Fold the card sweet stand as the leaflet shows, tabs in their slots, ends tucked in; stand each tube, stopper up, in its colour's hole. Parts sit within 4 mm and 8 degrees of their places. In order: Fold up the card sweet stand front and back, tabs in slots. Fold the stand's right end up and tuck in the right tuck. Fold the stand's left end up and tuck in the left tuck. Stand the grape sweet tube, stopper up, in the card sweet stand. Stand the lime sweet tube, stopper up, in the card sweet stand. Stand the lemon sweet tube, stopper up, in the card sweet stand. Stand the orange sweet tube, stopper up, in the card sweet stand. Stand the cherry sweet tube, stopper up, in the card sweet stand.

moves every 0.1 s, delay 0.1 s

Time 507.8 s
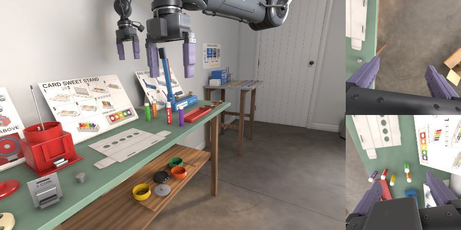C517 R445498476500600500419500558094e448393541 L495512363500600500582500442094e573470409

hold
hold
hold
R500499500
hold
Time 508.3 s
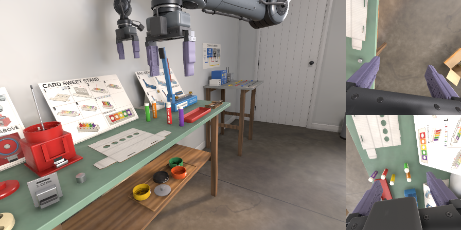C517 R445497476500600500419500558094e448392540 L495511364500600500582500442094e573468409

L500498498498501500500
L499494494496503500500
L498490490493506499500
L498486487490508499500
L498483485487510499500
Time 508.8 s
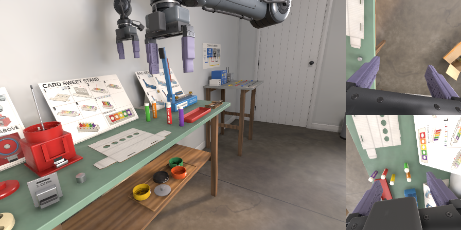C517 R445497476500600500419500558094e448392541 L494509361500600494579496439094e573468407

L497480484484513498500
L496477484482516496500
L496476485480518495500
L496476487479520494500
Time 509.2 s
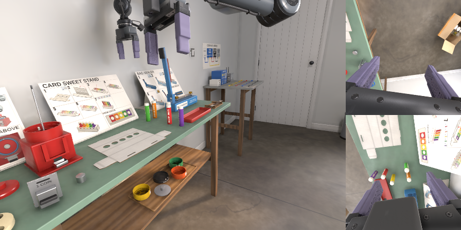C517 R445497476500600500419500558094e448392541 L493500354500596470565478427094e576467401

L496478488478522493500
L496480490476523493500
L496485492476525493500
L497492494478527493500
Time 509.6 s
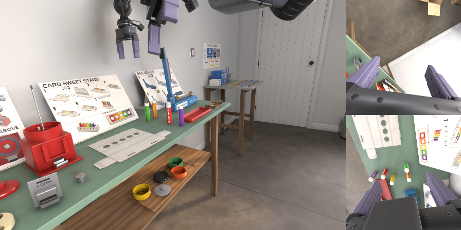C517 R445497476500600500419500558094e448392541 L491490349493580440536446424094e583464390

L499500496480528493500e527484469
L504511499483530492500e532480467
L513523501488530490500e537478468
L525536505494529488500e541477471
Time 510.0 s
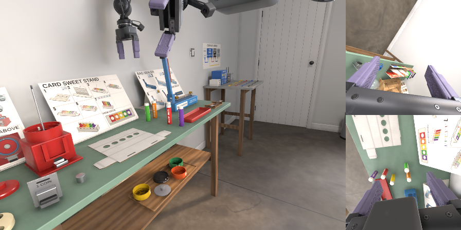C517 R445497476500600500419500558094e448392541 L491489348471560425498421438094e595457376

L539546508499528485500e543476474
L555553511504525482500e545475477
L570557514508521481500e546475482
L581557516512517480500e546475486
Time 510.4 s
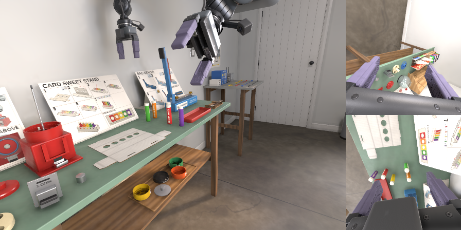C517 R445497476500600500419500558094e448392541 L508509351455565438457424451094e614446364

L590554520515513479500e544476490
L594546524517510480500e542478495
L593537528517506481500e539481498
L589529530517503483500e535482500
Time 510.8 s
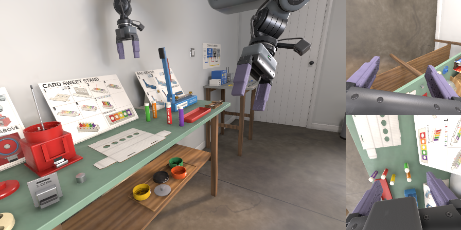C517 R445497476500600500419500558094e448392541 L546532359468587462427452452094e633436359

L581521532517501485500e531483502
L572514532516500487500e527485503
L559508530514499489500e522488503
L547504526512499491500e517492504
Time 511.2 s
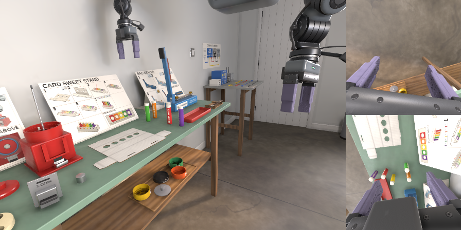C517 R445497476500600500419500558094e448392541 L583542372489598486417483446094e648428359

L534502520509499494500e513493503
L521501513506499496500
L509500506
hold
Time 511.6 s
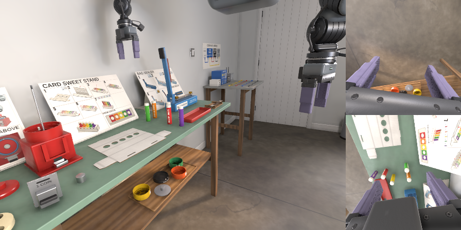C517 R445497476500600500419500558094e448392541 L600543381499600499417499444094e654426361

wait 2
L500500500
hold
R500501500
R500503501499500500500
R500505501498500500500e501505507
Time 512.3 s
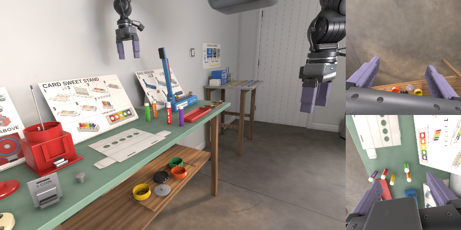C517 R445497476500600500419500558094e448392540 L600543381500600500417500444094e655426361

R501507502497500500500e502506509
R502509501496500500500e503508513
R503512500495499500500e503512513
R505514499494499500500e504515516
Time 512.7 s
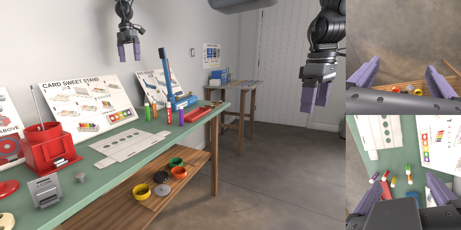C517 R445501477500600495418503558094e449395544 L600543381500600500417500444094e655426361

R507516497493499499500e504517515
R510518495492499499500e505521516
R513520492492499500500e504524513
R519521487491498499500e504528511 Le499500500
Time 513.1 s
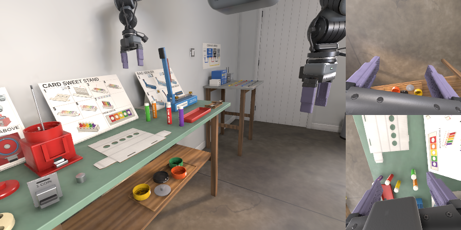C517 R449508475501599484417510556094e451402551 L600543381500600500417500444094e655426361

R523521483490497499500e504530508
R527521477490496499500e504532506
R531520473490495499500e503534501
R535518469489495499500e503533497
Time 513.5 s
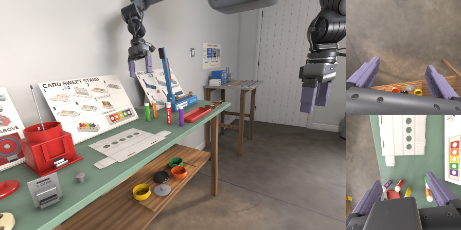C517 R459518467504595470415519549094e453416555 L600543381500600500417500444094e655425361

R540515466489494500500e503535493
R545511463489493500500e502535488
R548507461489492500500e502534482
R549504460490491500500e500531477
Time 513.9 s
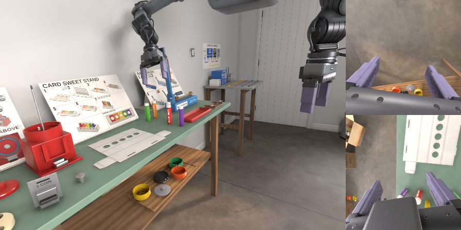C517 R478524451507589455411526536094e454432551 L600543381500600500417500444094e655426361

R551500462490490501500e500529473
R552497464491489502500e499526470
R552495469492488503500e498522467
R550492472492488503500e498518465
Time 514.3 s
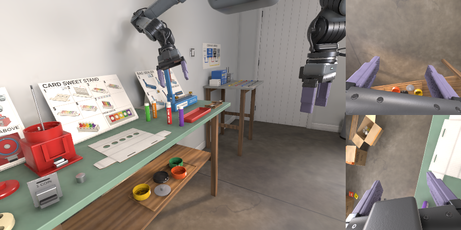C517 R500524434513582445406527518094e454445539 L600543381500600500417500444094e655425361

R548492478493488504500e498514464
R545492483494488505500e498509463
R541492487495489506500e498506464
R536493491495489506500e499503465
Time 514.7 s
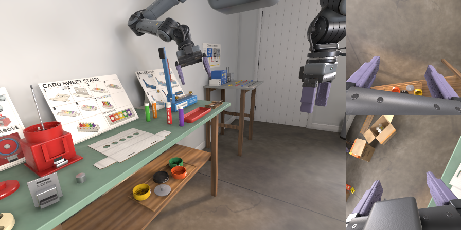C517 R520520424518578440402521498094e453452523 L600543381500600500417500444094e655425361

R531495494496489506500e499500467
R526496497497490506500e499498470
R521497500498491506500e500496473
R517499502498492506500e500496476
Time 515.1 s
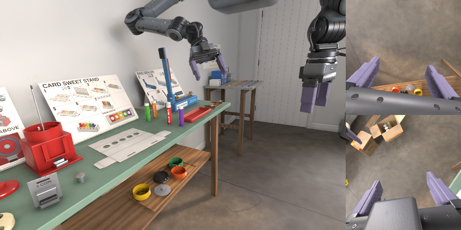C517 R533518421520576438402511481094e452452508 L600543381500600500417500444094e655425361

R513499502498493506500e500495479
R510500502499494505500e500496483
R507500502499495504500e500496487
R504500502499497503500e500497491
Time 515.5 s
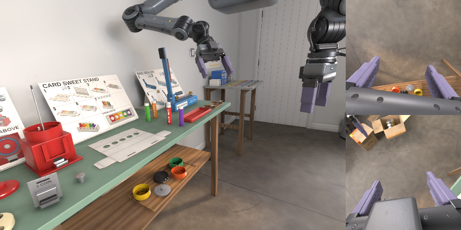C517 R539518422520576439404502471094e452450499 L600543381500600500417500444094e655425361

R503499501e500498494
hold
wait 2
B500500499
B502501493
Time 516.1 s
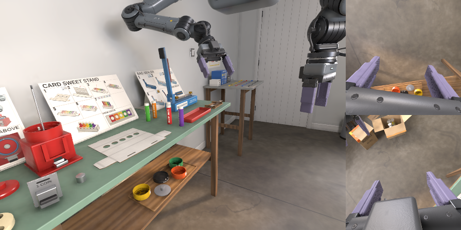C517 R540518423520576439405500469094e452450496 L600543381500600500417500444094e655425361

B504503485
B507504477
B509505470
R499500500 B511507462
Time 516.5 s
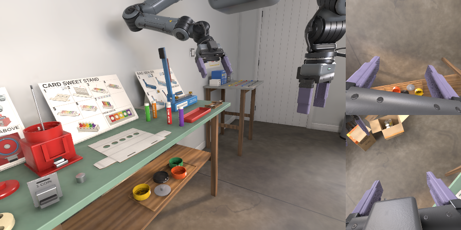C517 R537518422517576438404500474094e452450500 L596543379500600500415500447094e649425356

B513508454
B514509448
B516509442
B518510437
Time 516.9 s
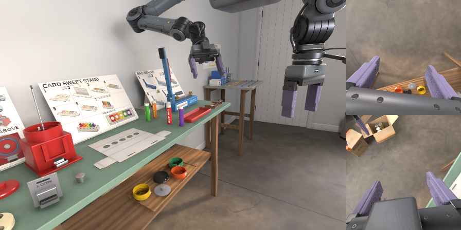C517 R529518423509576436401500487094e455450511 L581543371500600500409500459094e631425342

B520511432
B521512428
B522512424
B522512421
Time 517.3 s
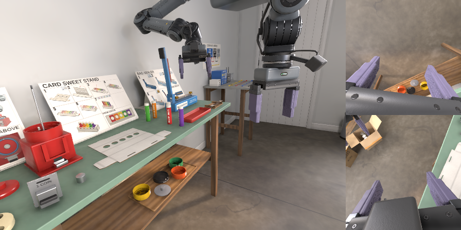C517 R516518425495576436400500508094e462450526 L556543364500600500402500479094e599425325

B523513420
B523513419
B524513418
B524513419
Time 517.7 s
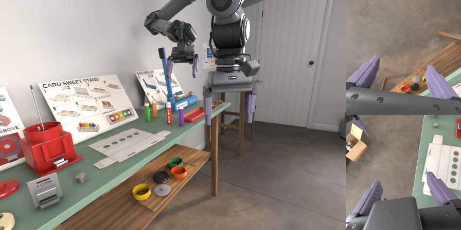C517 R503518431482576438404500529094e474450543 L530543362500600500400500500094e558426314

B523512421
B522512423
B521512426
B520511430
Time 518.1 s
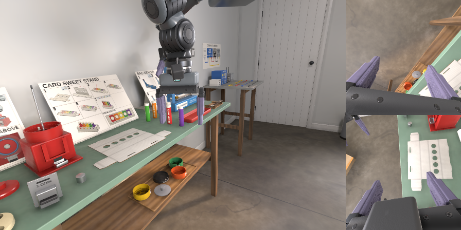C517 R489518442465576446416500554094e490450556 L496543368500600500404500528094e515425314

B519511434
B517510439
B515509445
B514508452
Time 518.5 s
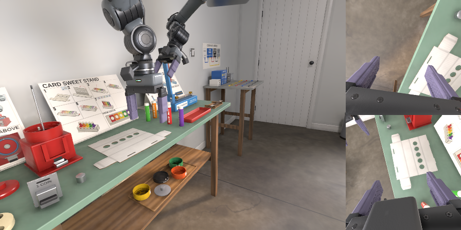C517 R482518450456576453427500568094e506450564 L475543377500600500411500545094e481426321

B512507459
B509506466
B507504473
B505503481
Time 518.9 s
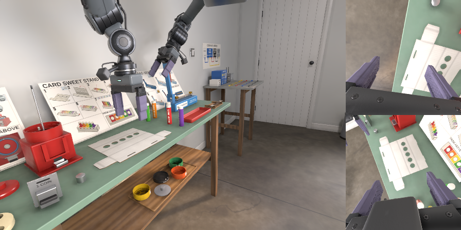C517 R478518458450576460437500578094e516450567 L461543387500600500418500557094e460425330

B503502490
hold
hold
hold
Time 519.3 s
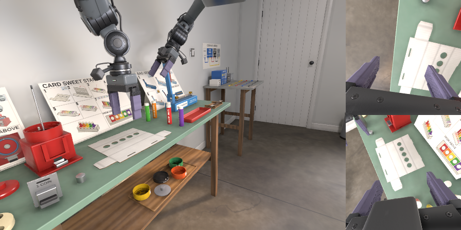C517 R477518461448576462441500581094e519450567 L456543390500600500421500561094e454426333

hold
R503508495500500500460 L494507499500500500482e501505500
R507516489500500500460 L488516498e502512501
R510524483500501500460 L483523497500501500500e499514506
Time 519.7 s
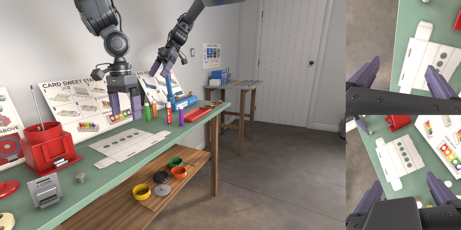C517 R477519460448576462441500581094e519451567 L455545390500600500421499561094e454426333

R511529480 L478528497500502500500
R513533478500501500460 L474531497
R514535477500501500460e495526472 L473533496500501500500
R515535477500501500460e495525469 L475531496500501500500
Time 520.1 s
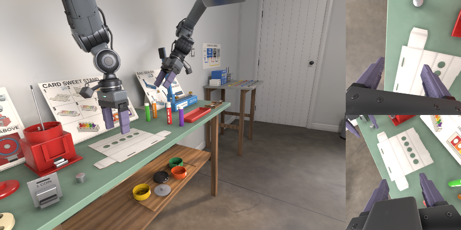C517 R482531452448577463442500582059e518461558 L446557389500600500422500562076e453433337

R514535477500501501460e498524469 L478527497
R514533478500500500460e500522471 L484521497500501500500
R512528481500500500473e501519474 L489514498
R509521486e502514480 L493507499
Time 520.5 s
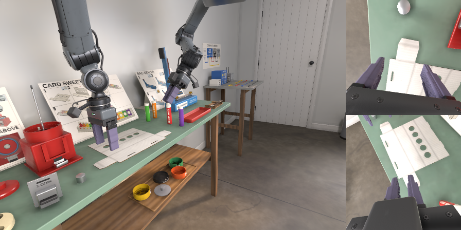C517 R488547441447577463443500582013e516472544 L436569388501600500423501564076e450439345

R507515490500501500500
R503508495
hold
hold
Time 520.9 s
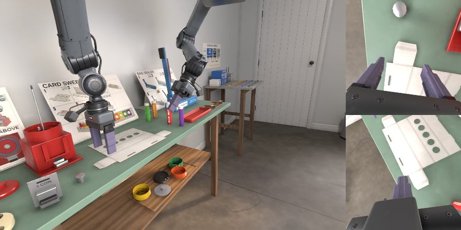C517 R491554437447576464444500583000e517477538 L435571388500600500423500564076e450440346

hold
L500509500
L499519501
L499525502
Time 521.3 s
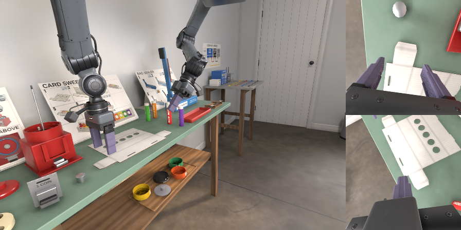C517 R490554437447576464444500583000e517477538 L435571388500600500423500564076e450441347

L500524502
L500519501
L499512500
L499506500
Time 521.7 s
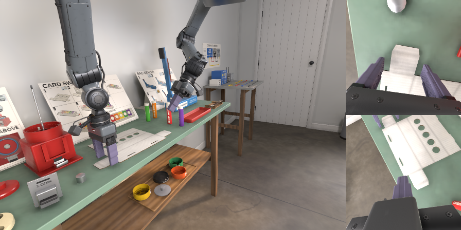C517 R490554437447577464444500583000e517477538 L435581388501600500423500564076e451449352

L500501499
hold
hold
L501500499500500500468
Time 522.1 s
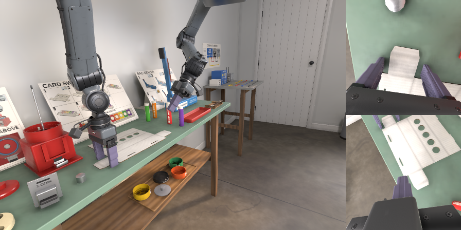C517 R490554437447576464444500583000e517477538 L434583388500600500423500564076e451449353

hold
L500499500
R500500500
hold
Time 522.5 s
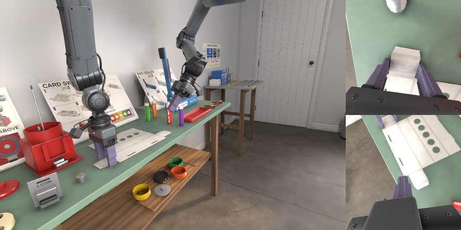C517 R490554437447576464444500583000e517477538 L434583388500600500423500564054e451449352

hold
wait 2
L498499504500503500500
L497498508500506500500
L495499513500509500500
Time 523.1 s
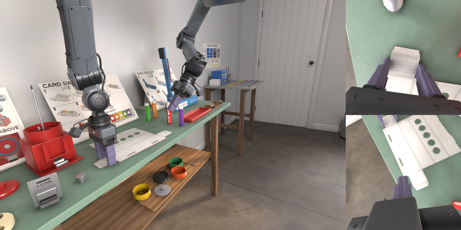C517 R490554437447576464444500583000e517477538 L434583389500600500425500566054e451449353

L494500517500511500500e497504512
L494500519500512500500e498505513
L495500518500512500500
L495500515500509500500
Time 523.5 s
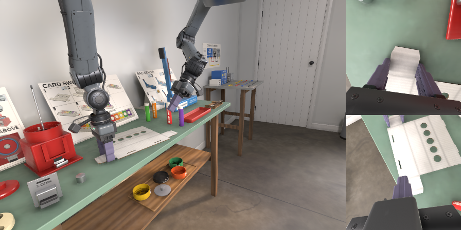C517 R490554437447576464444500583000e517477538 L432583397500600500437500578054e450450358

L497500511500506500500
L499500505500504500500
hold
hold
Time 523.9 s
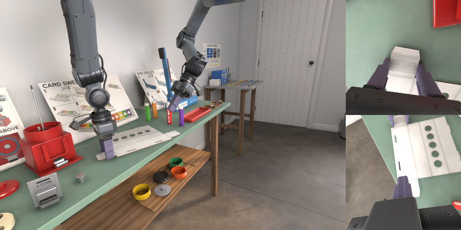C517 R490554437447576464444500583000e517476537 L431583401500600500444500583054e448451362

L500500500500500500510
L500500500500500500509
hold
hold
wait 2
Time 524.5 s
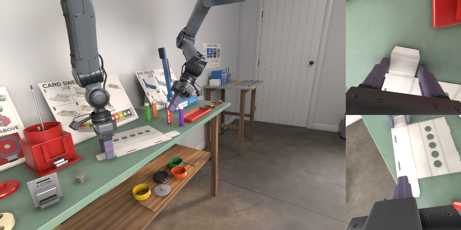C517 R490554437447576464444500583000e517476537 L431583400500600500444500583063e448451362

L500499500
L500496500
L500491500
L500486500
L500483500
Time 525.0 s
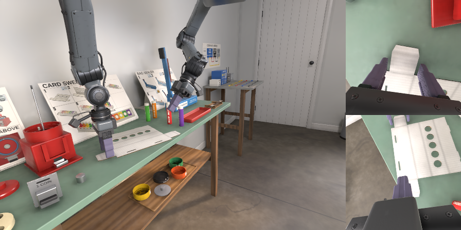C517 R490554437447576464444500583000e517476538 L431580400500600500444500583063e448449361

L499488500
hold
hold
hold
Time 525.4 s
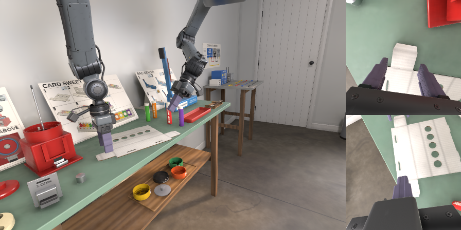C517 R490554437447576464444500583000e517476537 L431576400500600500444500583063e447446359

L501496510500500500460
L502491522500501501460
L502487535501502501460
L504486542e491498524
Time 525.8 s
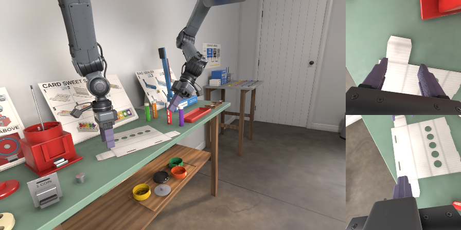C517 R490554437447576464444500583000e517476537 L431573407499600500445499584063e447446360

L504489549501502500460
L503494553501503501460
L504498553501502501471
R499502500 L505500554501502501500
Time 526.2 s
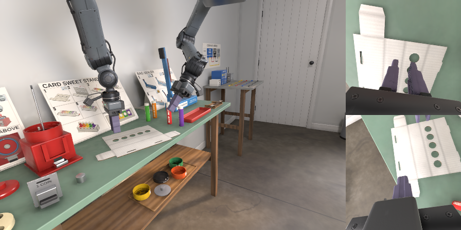C517 R490554437447576464444500583000e517477538 L433569426499600502448498585023e444447373

R495509499 L504500554501503501500
R489517498 L504500554e505506546
R485524496 L504500549501502501500e506504545
R483527496 L504500543501502501500
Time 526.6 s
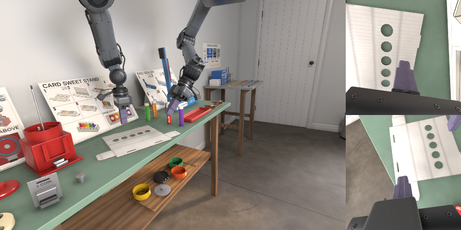C517 R487559436446576464444500583000e517478536 L436569453498600504451496587000e445451392

R486524496 L503500533
R489518498 L502499524500501500500
R494509499 L500499513
hold
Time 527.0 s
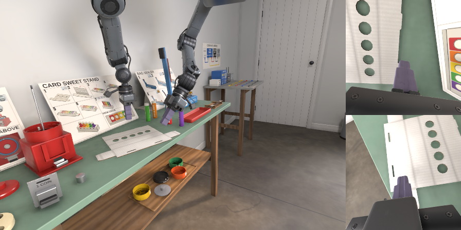C517 R481569435446576464444500583000e518480531 L437569466497600504453495588000e449452406

hold
hold
R500508500e498501496 L500510500
R500517500 L500520500500501500500
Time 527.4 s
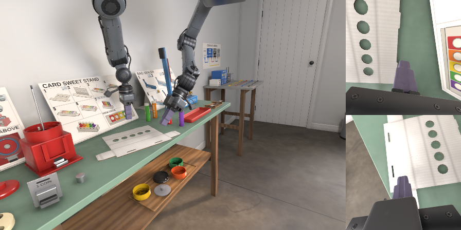C517 R481569435447576464444500583000e518480531 L437570466497600504453495588000e450452407

R501522500 L502525501
R501523500 L501526501
R500518500 L501521500
R500513500 L501514499
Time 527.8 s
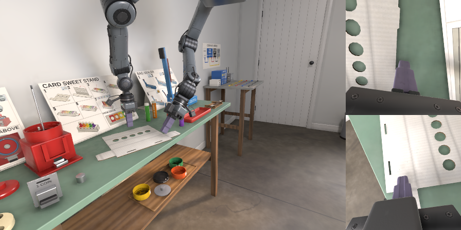C517 R481579435446576464444500583000e520483526 L437581466498600504453495588000e456459412

R500511499 L500507498
R500510500 L503503497
L502501495
L503500494
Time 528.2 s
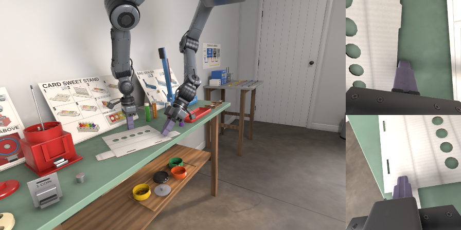C517 R481581435446576463444500583000e521484524 L438583466497600504453495588000e458461413

L503499494
R500510500 L502496496
L502494496501500498500
L503492496502501495500
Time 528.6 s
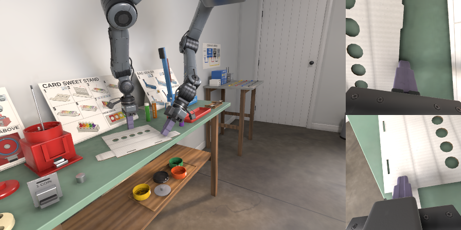C517 R481581435446576463444500583000e521484524 L438582465497600505453494588000e457460411

L504489495504501490500
L505485495507501486500
L506483493508501484500
L507483493508500484500
